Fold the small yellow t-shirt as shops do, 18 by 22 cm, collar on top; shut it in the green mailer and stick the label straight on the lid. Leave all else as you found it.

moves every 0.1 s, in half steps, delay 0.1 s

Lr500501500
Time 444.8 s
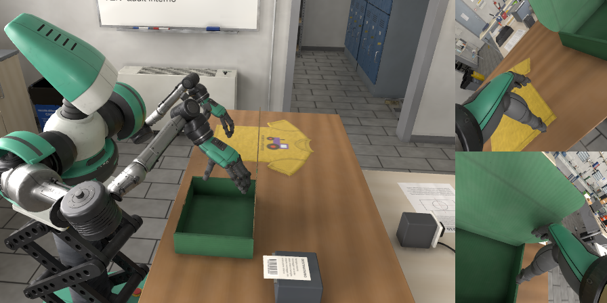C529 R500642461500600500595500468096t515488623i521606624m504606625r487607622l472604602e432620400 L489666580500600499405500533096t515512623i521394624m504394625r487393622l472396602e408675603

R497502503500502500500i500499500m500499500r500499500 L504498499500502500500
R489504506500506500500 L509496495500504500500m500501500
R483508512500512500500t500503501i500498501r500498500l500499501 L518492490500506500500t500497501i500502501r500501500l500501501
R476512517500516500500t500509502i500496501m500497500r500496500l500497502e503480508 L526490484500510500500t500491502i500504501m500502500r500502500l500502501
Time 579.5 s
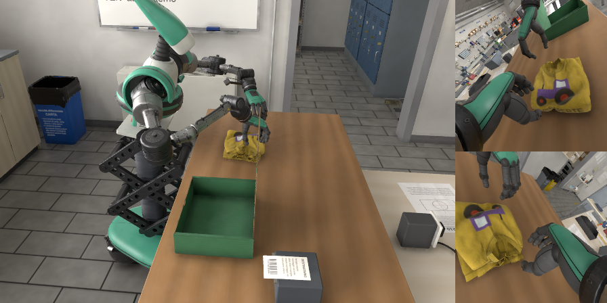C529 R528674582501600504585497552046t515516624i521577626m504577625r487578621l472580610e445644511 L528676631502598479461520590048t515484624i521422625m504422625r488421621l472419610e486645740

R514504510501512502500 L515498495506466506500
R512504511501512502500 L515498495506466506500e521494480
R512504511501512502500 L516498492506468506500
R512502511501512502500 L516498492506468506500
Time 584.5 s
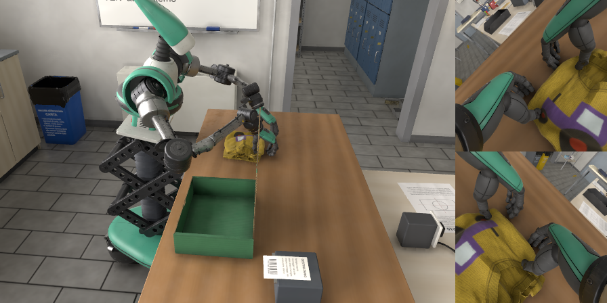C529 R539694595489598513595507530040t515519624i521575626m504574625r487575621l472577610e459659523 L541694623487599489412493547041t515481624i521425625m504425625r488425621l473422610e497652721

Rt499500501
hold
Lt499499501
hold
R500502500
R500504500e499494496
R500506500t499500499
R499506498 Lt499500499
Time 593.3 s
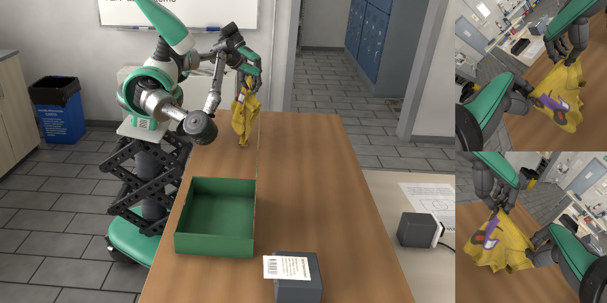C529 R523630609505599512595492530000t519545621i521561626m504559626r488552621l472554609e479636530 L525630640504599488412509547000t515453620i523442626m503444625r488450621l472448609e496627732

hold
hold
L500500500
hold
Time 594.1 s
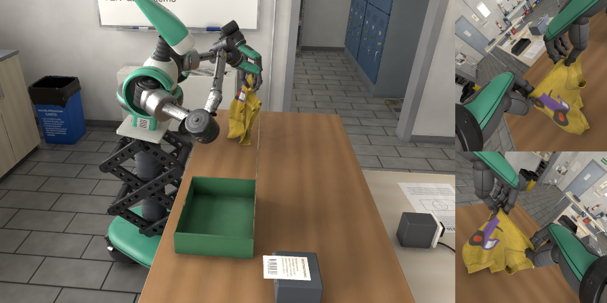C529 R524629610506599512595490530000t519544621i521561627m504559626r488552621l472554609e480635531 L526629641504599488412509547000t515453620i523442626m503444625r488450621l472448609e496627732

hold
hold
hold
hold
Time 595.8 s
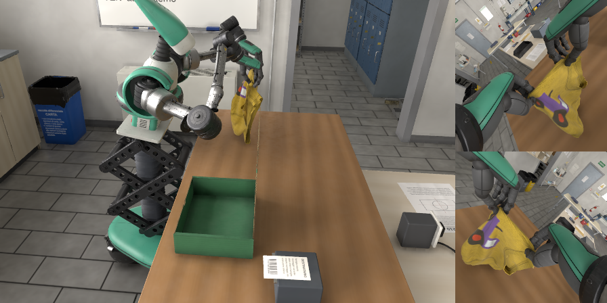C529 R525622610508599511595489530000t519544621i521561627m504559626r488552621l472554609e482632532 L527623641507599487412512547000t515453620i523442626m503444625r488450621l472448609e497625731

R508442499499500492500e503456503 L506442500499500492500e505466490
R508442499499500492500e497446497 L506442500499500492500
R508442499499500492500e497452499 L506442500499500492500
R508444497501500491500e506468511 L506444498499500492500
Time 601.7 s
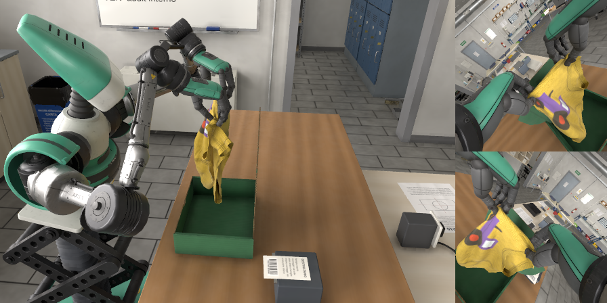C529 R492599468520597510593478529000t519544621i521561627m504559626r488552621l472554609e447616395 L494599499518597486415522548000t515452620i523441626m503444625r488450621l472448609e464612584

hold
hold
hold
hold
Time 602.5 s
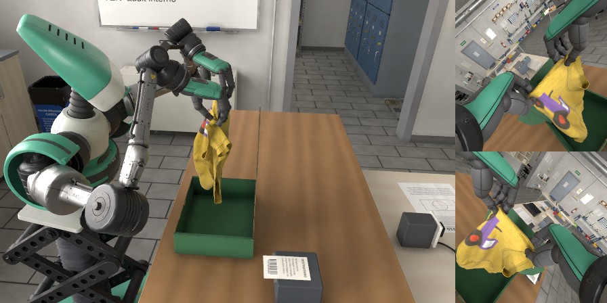C529 R492599468520597510593478529000t519544621i521561627m504559626r488552621l472554609e447616395 L494599499518597486415522548000t515452620i523441626m503444625r488450621l472448609e464612584

hold
hold
hold
hold
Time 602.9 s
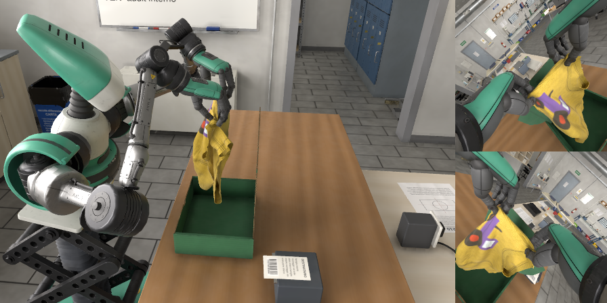C529 R492599468520597510593478529000t519544621i521561627m504559626r488552621l472554609e447616395 L494599499518597486415522548000t515452620i523441626m503444625r488450621l472448609e464612584

hold
hold
hold
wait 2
R506502500 L506502500
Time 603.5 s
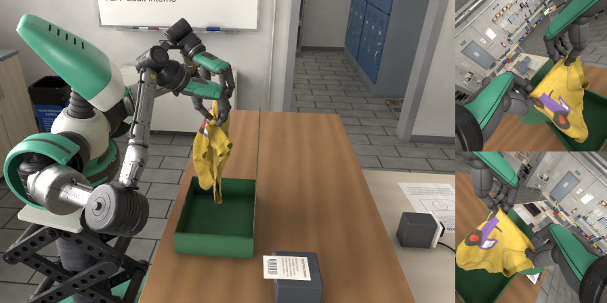C529 R492599468520597510593478529000t519544621i521561627m504559626r488552621l472554609e447616395 L494599499518597486415522548000t515452620i523441626m503444625r488450621l472448609e464612584

R515506499499500498500 L515506499499500498500
R525514500499500496500 L523512498499500496500
R531518498500498494500 L529518498500498494500
R535524498500498494500 L534524499500498494500
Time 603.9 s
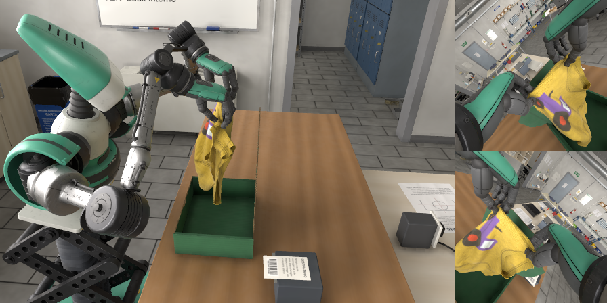C529 R496601468522597510593476529000t519544621i521561627m504559626r488552621l472554609e447617395 L498601499519597485415524547000t515452620i523441626m503444625r488450621l472448609e464613584

R535528498500498494500 L535528498500498494500
R532532500500500494500 L531532498500498494500
R523536498499500492500 L525534498499500492500
R515538499499500492500 L515538499497500492500
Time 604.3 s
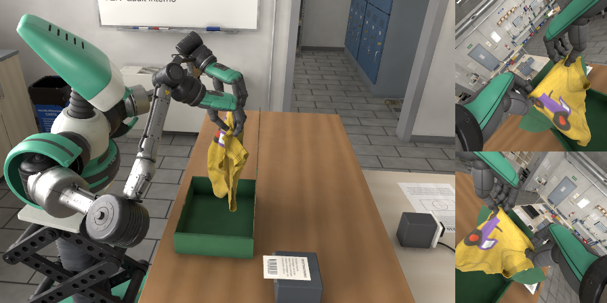C529 R503607468526596510591472530000t519544621i521561627m504559626r488552621l472554609e446622394 L505607498524596486416528546000t515452620i523441626m503443625r488450621l472448609e464617585

R506540500500498494500 L506540500498500494500
R503544501 L503544501501498496500
R502548499499500496500 L502548499501500496500
R500548500 L502550499
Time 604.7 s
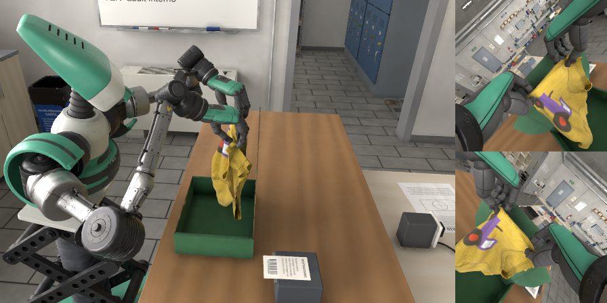C529 R505616468529595510590469531000t519544621i521561627m504559626r488552621l472554609e444628391 L507616498528595485417532546000t515452620i523441626m503443625r488450621l472448609e463623589

R500548500501500497500 L502548499499500498500
R496546501 L498544501
R492542501501500502500 L494542500501500502500e490514514
R483538500500500506500 L484540501500500506500e490510514
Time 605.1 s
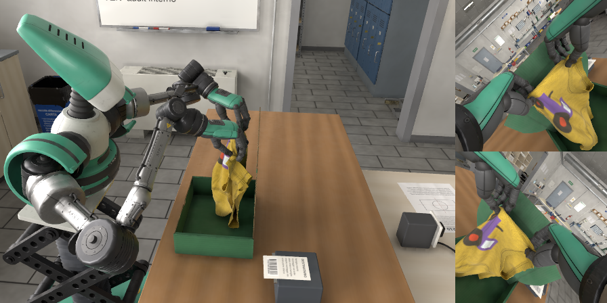C529 R505626468531595510590468531000t519544621i521561627m504559626r488552621l472554609e441634389 L507626498529595485417533546000t515452620i523441626m503443625r488450621l472448609e461628592

R473536503501500508500e485508488 L475538502501500508500e490510514
R465536504501500508500 L465536504501500508500
R463532502501500508500 L463532502501500508500
R461532503501500508500 L461532503501500508500
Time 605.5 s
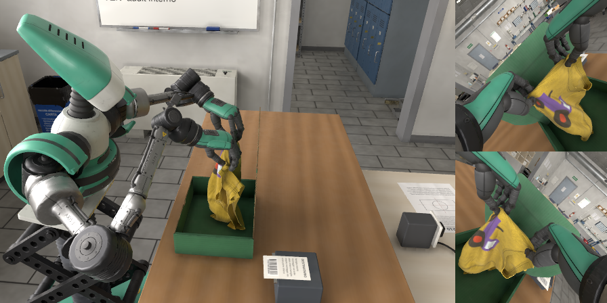C529 R499633468526596510591472531000t519544622i521561627m504559626r488552621l472554609e438636386 L501634499524596485416528546000t515452620i523441626m503443625r488450621l472448609e459630594

R463528502500500511500 L465530502501500510500
R463528502500500511500 L465528502501500510500
R465526502500500511500 L465526504501500510500
R467522503501500510500 L465522504501500510500
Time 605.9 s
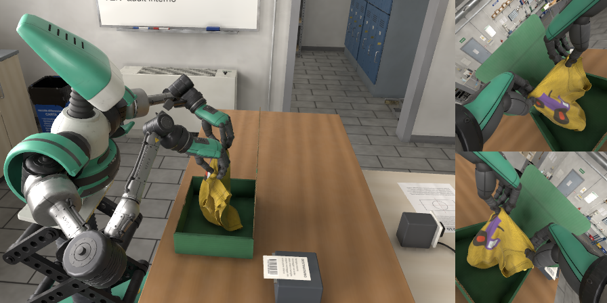C529 R491640469519598510593479530000t519544622i521561626m504559626r488552621l472554609e435638384 L493640499517597486414522546000t515452620i523441626m503443625r488450621l472448609e457632596

R470518504501500508500 L469516502501500510500
R475512502500500506500 L477512502500500506500
R484508501 L484508501499500504500
R492504501501500502500 L490504501
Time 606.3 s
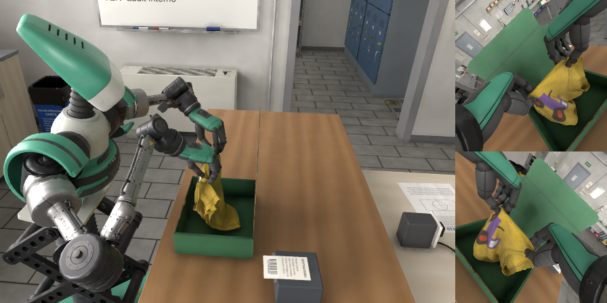C529 R485643469514598511594483530000t519544622i521561626m504559626r488552621l472554609e434639383 L487644500512598486413517546000t515452620i523441626m503443625r488450621l472448609e456633597

R496500499501500502500
hold
hold
hold
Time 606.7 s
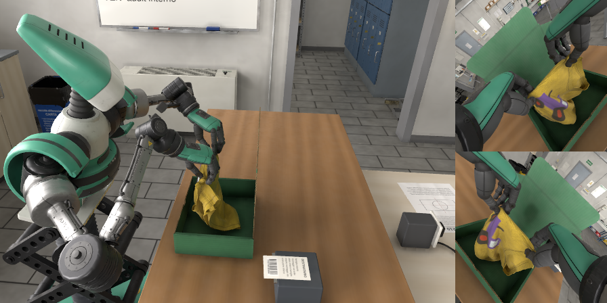C529 R484644469513599511594484530000t519544622i521561626m504559626r488552621l472554609e434639383 L487644500511598486413516546000t515452620i523441626m503443625r488450621l472448609e456633598

hold
hold
hold
R500500500
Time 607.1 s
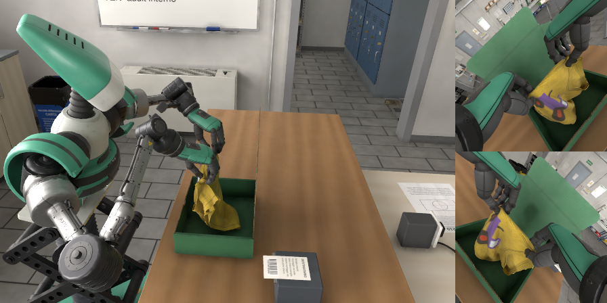C529 R485644469513599511594484530000t519544622i521561626m504559626r488552621l472554609e434639383 L487644500511598486413516546000t515452620i523441626m503443625r488450621l472448609e456633598

hold
hold
hold
R494504502 L496504499
R489508504 L490510501501500502500
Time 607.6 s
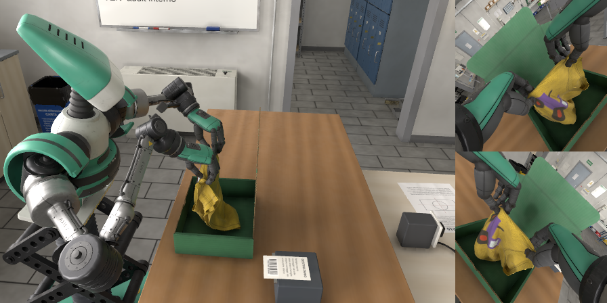C529 R485644469513599511594484530000t519544622i521561626m504559626r488552621l472554609e434640383 L487644500511598486413517546000t515452620i523441626m503443625r488450621l472448609e456633598

R485514505501500502500 L485516505
R483518506 L481520507501500502500
R483524506501500502500 L483524506501500502500
R484528508501500502500 L486528507501500504500
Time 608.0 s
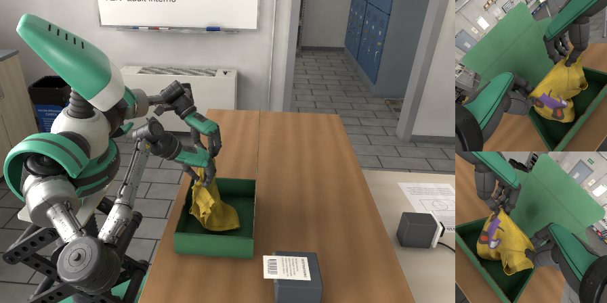C529 R481647470512599511594485530000t519544622i521561626m504559626r488552621l472554609e433641383 L483648501510599487413515546000t515452620i523441626m503443625r488450621l472448609e454635599

R487532506499500504500 L490530508
R494530506 L494530506499500503500
R502528506500500500500 L502530506500500500500
R508528506501498497500 L508530506499500498500
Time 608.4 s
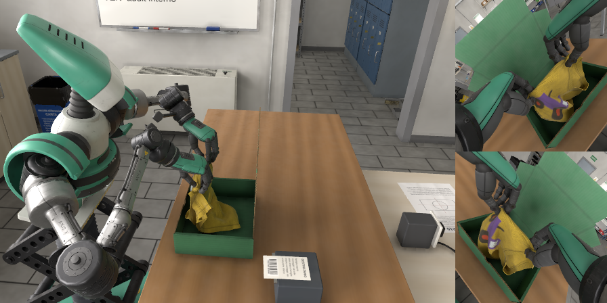C529 R480653472510599511594487530000t519544622i521561626m504558626r488552621l472554609e431643382 L482654502508599486412514546000t515452620i523441626m503443625r488450621l472448609e451637602

R516528503501500496500 L516528503501500496500
R522528501500500494500 L522528503500500494500e489506510
R525528500500500494500e493508498 L526528502500500494500
R525528500500500494500e492506496 L525526500500500494500
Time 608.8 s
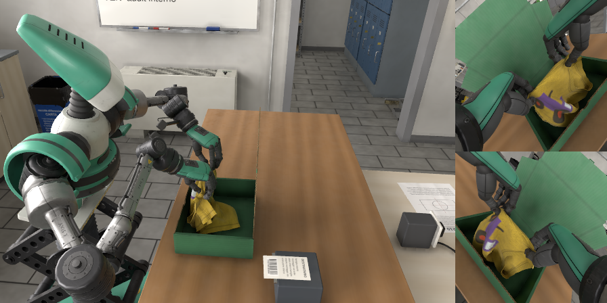C529 R483660472513598511594484531000t519544622i521561626m504558626r488552621l472554609e430646382 L485660503511598487413516546000t515452620i523441626m503443625r488450621l472448609e449639603

R525524498500500494500 L525524498500500494500
R525524498500500494500 L527524497498500494500
R525522498500500494500 L527522497498500494500
R525522498498500494500 L527522497500500494500
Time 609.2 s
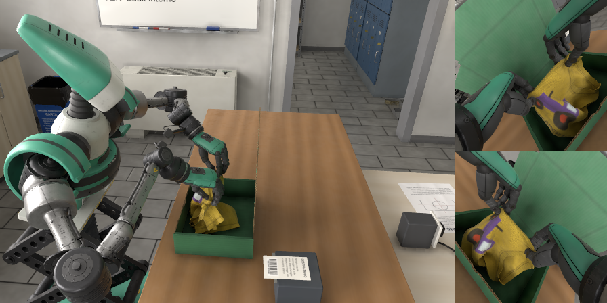C529 R489665472517598511593480531000t519544622i521561626m504558626r488552621l472554609e429648382 L491665502515598486414520546000t515452620i523441626m503443625r488450621l472448609e448641604

R527522497498500494500 L527522497500500494500
R526522495500500494500 L526522495500500494500
R526524495500500494500 L526524495500500494500
R524524496500500494500 L524524496500500494500
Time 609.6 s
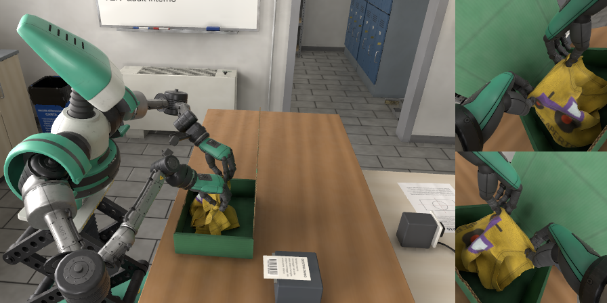C529 R494670471521597510592477531000t519544622i521561626m504559626r488552621l472554609e428650382 L497670502519597486415524546000t515452620i523441626m503443625r488450621l472448609e448644603

R523524498500500494500 L523524498498500494500
R522526497500500494500 L522526497498500494500
R520526497500500494500 L522526497500500494500
R520528495500500494500 L520528495500500494500
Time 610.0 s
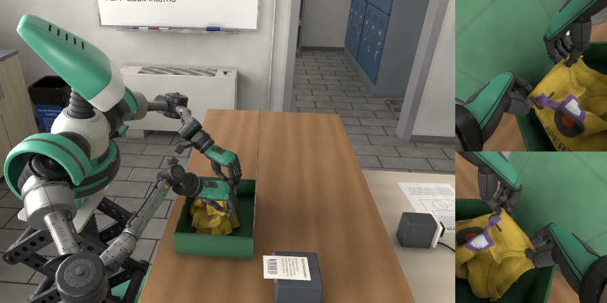C529 R500675471525596510591473531000t519544622i521561626m504559626r488552621l472554609e427652383 L502675501523596485416527546000t515452620i523441626m503443625r488450621l472448609e448646602

R520528495500500494500 L520528497500500494500
R520528495500500494500 L518528496500500494500
R516526497500500494500 L516526497500500494500
R512522498 L514522497
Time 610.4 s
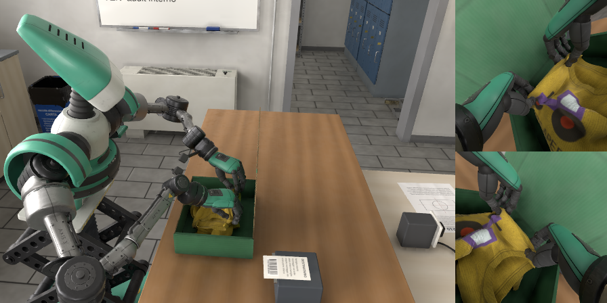C529 R504681470529595510590469531000t519544622i521561626m504559626r488552621l472554609e426655383 L506681500527595485417531546000t515452620i523441626m503443625r488450621l472448609e448650601

R509516497501500496500 L510516499499500496500
R506512498 L508512497
R504506499
L500502500499500498500
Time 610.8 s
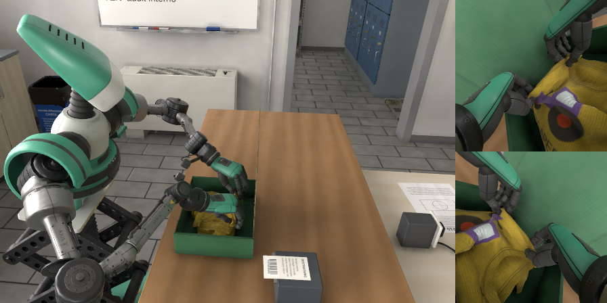C529 R506684469531594510589467531000t519544622i521561626m504558626r488552621l472554609e425657383 L508685499529594485418533546000t515452620i523441626m503443625r488450621l472448609e447652600

hold
hold
hold
hold
hold
L500498500
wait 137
R496488499 L496490499501500502500e504488501
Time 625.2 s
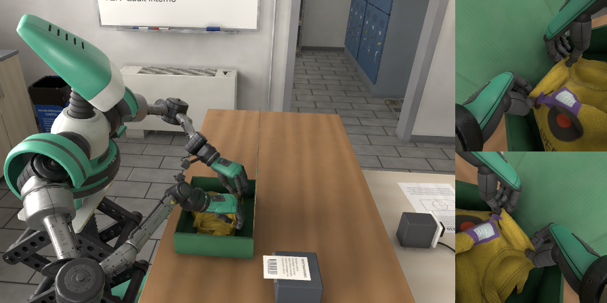C529 R506684469531594510589467531000t519544622i521561626m504559626r488552621l472554609e425657383 L508685499530594484418534546000t515452620i523441626m503443625r488450621l472448609e447652600

R492476501499500503500 L491478499501500504500
R485462501499500504500 L485462501499500504500
R481452500500500506500 L481452500500500506500
R480440498501500508500e513470494 L479436501501500508500
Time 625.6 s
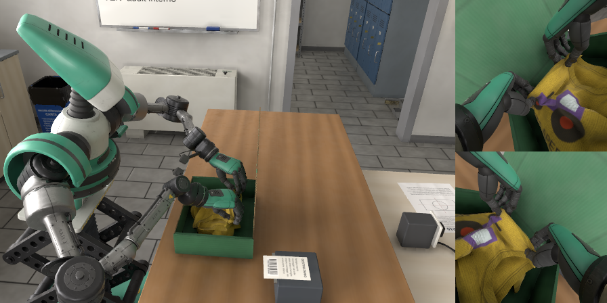C529 R504679469529595510590469531000t519544622i521561626m504558626r488552621l472554609e425655383 L506680499527595484417531546000t515452620i523441626m503443625r488450621l472448609e448649601

R480430498501500508500e518464496 L478428499501500510500
R483426500501500508500 L481424500501500508500
R483424500500500506500 L483424500500500506500
R485422501499500504500 L485424501
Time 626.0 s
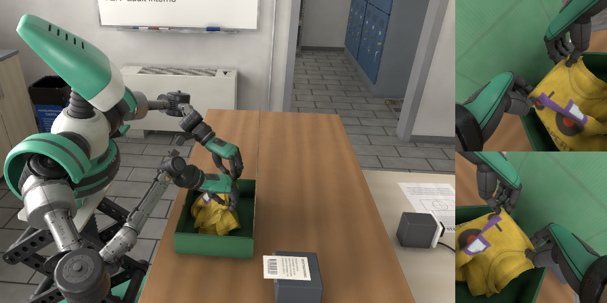C529 R500665469524597510592474531000t519544622i521561626m504558626r488552621l472554609e428649382 L502665500522596485415526546000t515452620i523441626m503443625r488450621l472448609e451644600

R489422500499500504500 L487422498501500504500
R491422499 L487422500501500504500e519464489
R491422499501500502500 L489420500499500504500e518462490
R491422499501500502500 L491420499e518464485
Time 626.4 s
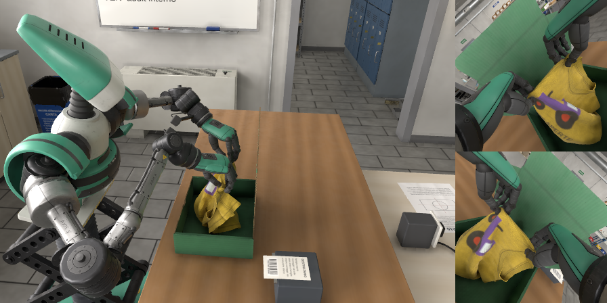C529 R497649469521597510592476531000t519544622i521561626m504558626r488552621l472554609e433643383 L499649500520597486415524546000t515452620i523441626m503443625r488450621l472448609e455638598

R494422500 L492420501e517466483
R496422499 L494422500501500502500e518468485
R496422499 L494422502e517464481
R496422499 L494422500500500500500
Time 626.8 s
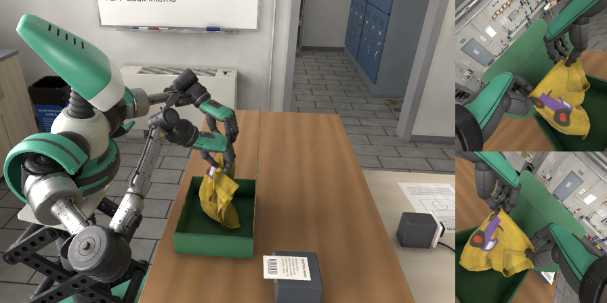C529 R496633469521597511592477531000t519544622i521561626m504558626r488552621l472554609e438636386 L498633500518597486414523546000t515452620i523441626m503443625r488450621l472448609e458630595

R496422499 L494422500499500498500
R496422499499500498500 L494422502
R496422501 L496420501499500498500
R498422501499502498500 L496422501499500498500
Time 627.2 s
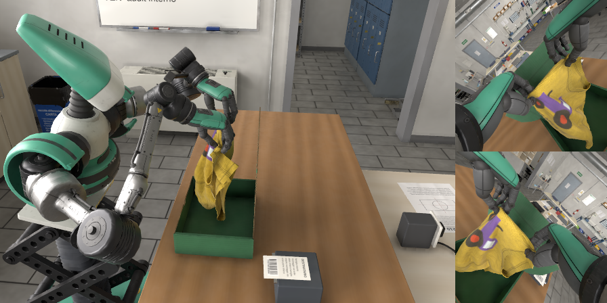C529 R495617469521597510592477531000t519544622i521561626m504558626r488552621l472554609e442628390 L497617500519597486415523546000t515452620i523441626m503443625r488450621l472448609e461623591

R498422501499502498500e515452520 L496422501499500496500
R497430499501500496500e510458518 L496430501
R497442499e507466514 L498442501
R499456498e504472511 L498456501
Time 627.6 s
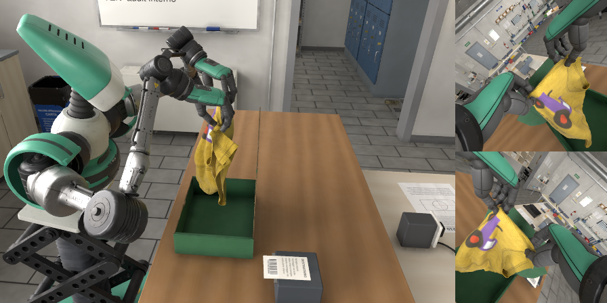C529 R494602469523597510592475531000t519544622i521561626m504558626r488552621l472554609e446619394 L496602500521597485415525546000t515452620i523441626m503443625r488450621l472448609e463615586

R500468500 L500468500
R501482502 L500482500499500498500
hold
hold
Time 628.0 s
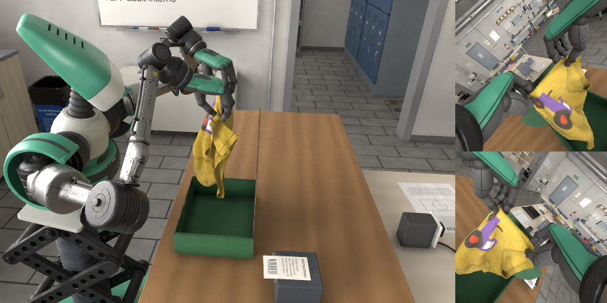C529 R494596469523597510592475531000t519544622i521561626m504558626r488552621l472554609e447615396 L496596500521597485415526546000t515452620i523441626m503443625r488450621l472448609e464611584

hold
hold
L498498501
hold
